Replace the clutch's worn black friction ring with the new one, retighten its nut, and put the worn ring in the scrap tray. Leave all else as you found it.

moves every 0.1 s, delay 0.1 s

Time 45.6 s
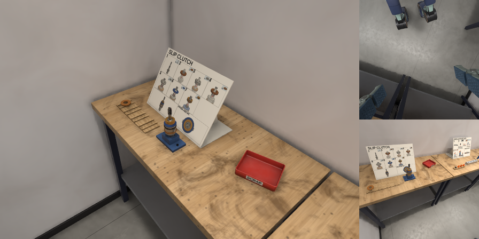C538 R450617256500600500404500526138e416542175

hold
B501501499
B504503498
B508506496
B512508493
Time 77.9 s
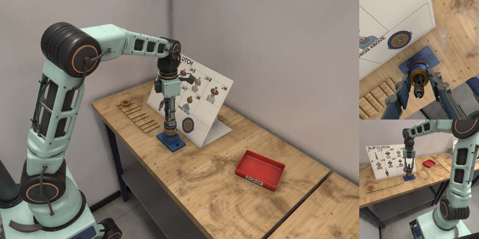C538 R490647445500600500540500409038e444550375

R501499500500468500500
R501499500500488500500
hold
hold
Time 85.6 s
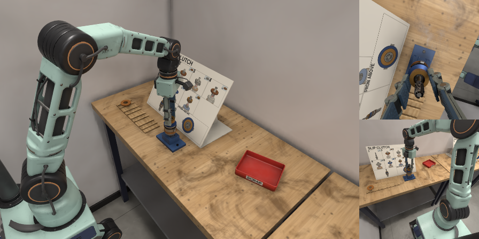C538 R490647445500600500480500402039e442550377

R500499500500445500500
R500499500500445500500
R500499500500449500500
R500499500500468500500
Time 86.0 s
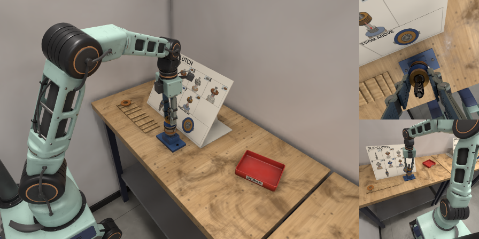C538 R490647445500600500559500420039e445551374

hold
hold
R500499500500500500500
hold
R500499500500500500515
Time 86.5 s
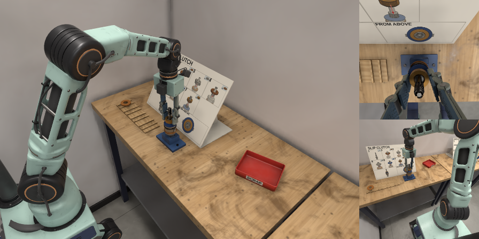C538 R490647445500600500580500439039e446551373

R500499500500500500514
hold
hold
R500500500500504500500
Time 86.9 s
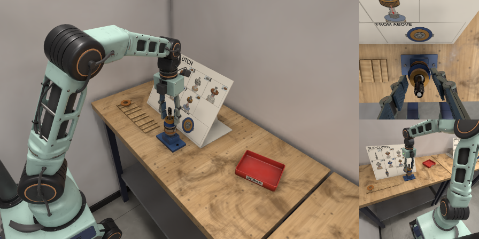C538 R490647445500600500580500439053e446551373

R500501500500523500500
R499500500500543500500
R499500500500553500500
R500500500500555500500
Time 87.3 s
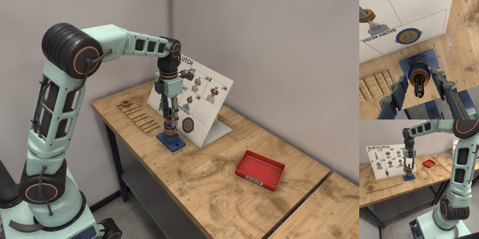C538 R490647445500600501546500411053e444550374

R500500500500555500500
R500500500500556500500
R500500499500554500500
R500500499500555500500
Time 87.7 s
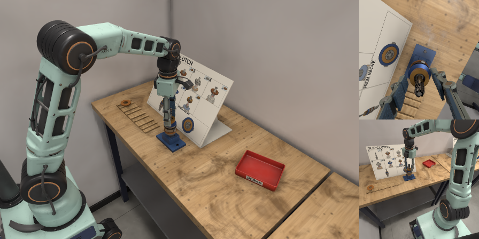C538 R490647445500600501466501406053e441550377

R500500500500555501500
R500500500500554501500
R500501500499554500500
R500500500500555500500
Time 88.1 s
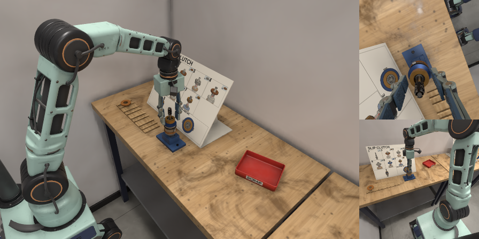C538 R490647445500600500408500461053e439549379

R500500501500555500500
R500500500500556500500
R500500500500556500500
R500499500500555500500
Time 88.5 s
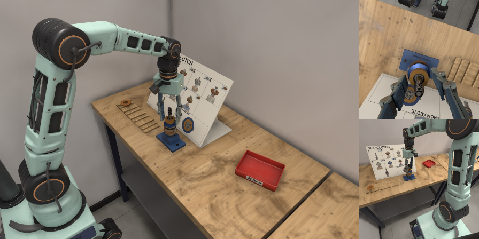C538 R490647445500600500409500542053e437549381

R500499500500554500500
R500500500500555500500
R500500500500556500500
R500500500500556500500
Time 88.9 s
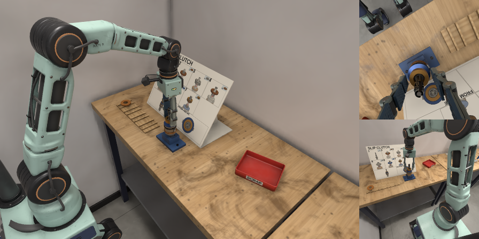C538 R490647445500600500469500595053e435549383

R500500500500555500500
R500501500500555500500
R500501500500555500500
R500500500500555500500
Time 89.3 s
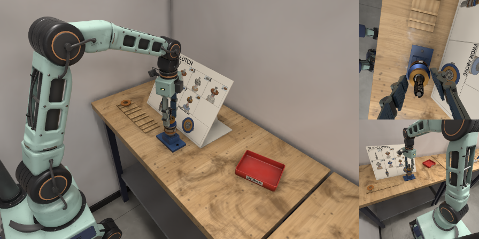C538 R490647445500600500549500587053e433549384

R500500500500555500500
R500500500500554500500
R500500500500555500500
R500500500500555500500
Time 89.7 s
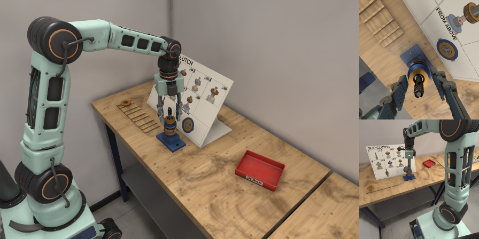C538 R490647445500600500597500522053e431549386

R500500500500556500500
R500500500500551500500
R499500500500531500500
R500500500500511500500
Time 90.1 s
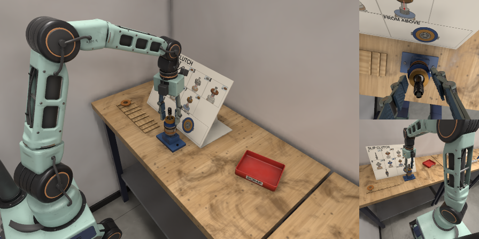C538 R490647445500600500586500448053e429549388

hold
R500500500500500500469
hold
hold
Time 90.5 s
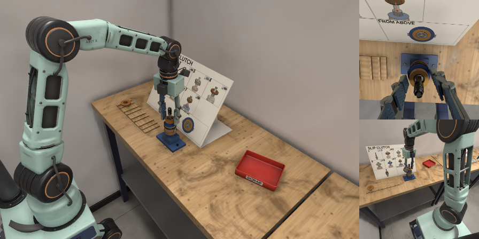C538 R490647445500600500583501445046e429549388

hold
hold
hold
hold
